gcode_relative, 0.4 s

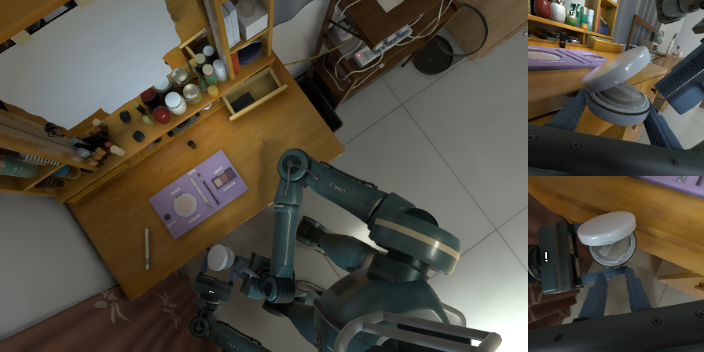R 350 34 32, 52 8 -85, 13 -99 -1, 26. L 408 35 -5, 13 -99 -2, -99 -13 1, 73. Base. Camera 358 -130 1097, 4 -10 -99, -90 -43 1

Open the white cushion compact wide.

T1 G91 G1 X-5.6 Y-0.1 Z0.4 A0.1 B-1.8 C0.0 S79.8
T2 G91 G1 X-3.3 Y1.1 Z0.2 A0.0 B0.0 C0.0 S62.6
